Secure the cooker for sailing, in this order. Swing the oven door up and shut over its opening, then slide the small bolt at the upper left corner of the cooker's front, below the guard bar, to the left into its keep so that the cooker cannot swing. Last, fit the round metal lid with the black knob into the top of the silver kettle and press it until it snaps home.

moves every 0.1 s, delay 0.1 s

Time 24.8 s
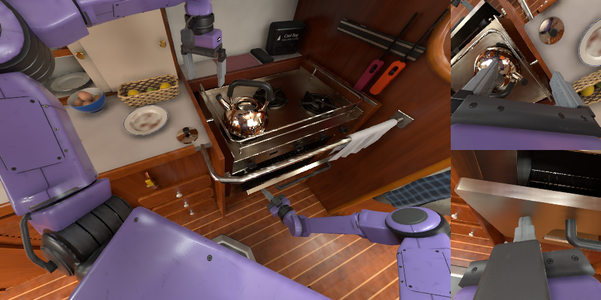C554 R547689323454535581580476556000e606595261 L484567365500600500408500538094e426519304

R487491533
R489494528
R490495524e493505504
R492497518e497507500
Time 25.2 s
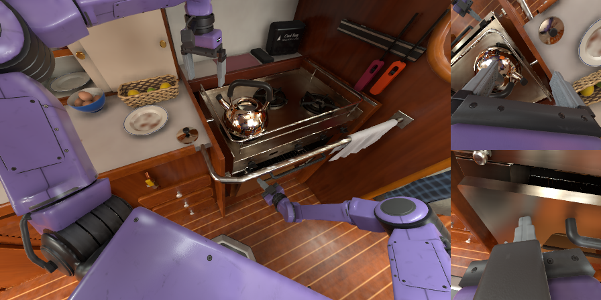C554 R542686335453535581580476556000e601594266 L484567365500600500408500538094e426519304

hold
hold
hold
hold
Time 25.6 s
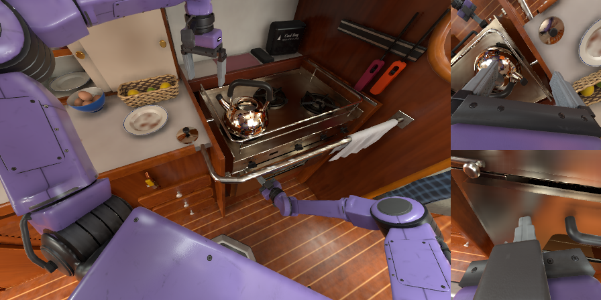C554 R540685340454534582580476555000e601595266 L484567364500600500408500538094e426519304

R501499497500500500510
R505493486500500500509
R508486474500500501516
R503477470498501504500
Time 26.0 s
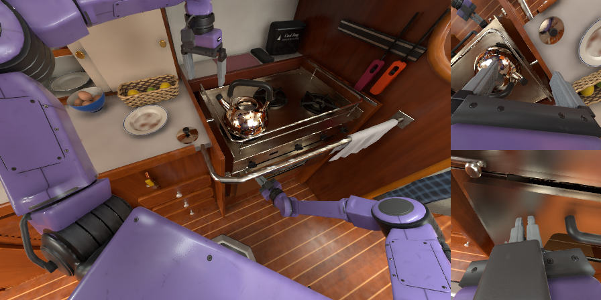C554 R541684338454534582580476556008e602594266 L484567364500600500408500538094e426519304

R491470475496502507508
R478464485495502510500e511479496
R470461491494503511508e505480501
R468462494493503512500
